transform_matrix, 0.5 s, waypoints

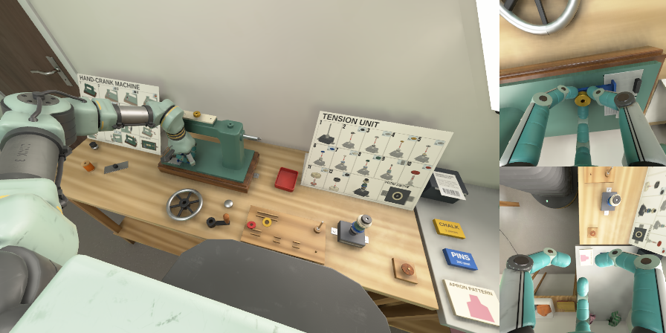R 304 -349 397, 0 0 -100, 86 -51 0, 40, tips 0 -28 133, 24 14 133, -24 14 133. L 544 402 84, 11 1 -99, -35 93 -3, 20, tips 0 16 147, 14 -9 147, -19 -10 147. Base. Head 16 51. Camera 98 21 690, 61 17 -77, 27 -96 0
right matrix: 0.510 0.860 0.002 0.304 0.860 -0.510 -0.003 -0.349 -0.002 0.003 -1.000 0.397; gripper: 0.040; thumb: 0.000 -0.028 0.133; index: 0.024 0.014 0.133; middle: -0.024 0.014 0.133
left matrix: -0.929 -0.354 0.111 0.544 -0.355 0.935 0.013 0.402 -0.109 -0.027 -0.994 0.084; gripper: 0.020; thumb: 0.000 0.016 0.147; index: 0.014 -0.009 0.147; middle: -0.019 -0.010 0.147
base: 0.000 0.000 0.000
head: 0.276 0.883

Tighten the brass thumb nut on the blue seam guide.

right matrix: 0.510 0.860 0.001 0.304 0.860 -0.510 -0.003 -0.349 -0.001 0.003 -1.000 0.397; middle: -0.025 0.014 0.132
left matrix: -0.981 0.165 0.101 0.544 0.169 0.985 0.033 0.402 -0.094 0.049 -0.994 0.084; gripper: 0.029; thumb: 0.000 0.021 0.147; index: 0.018 -0.011 0.148; middle: -0.023 -0.013 0.147
